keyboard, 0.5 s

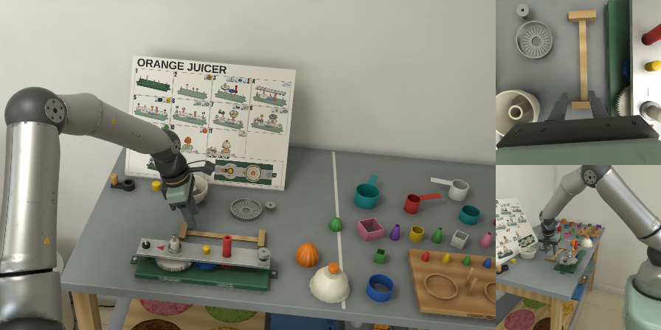R -89 940 1057, 29 96 -1, -3 0 -100, 40. Base. Camera 990, 3 59 81, 100 -5 0

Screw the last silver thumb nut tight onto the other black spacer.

> d107 f1 w54 k1 q17 j6
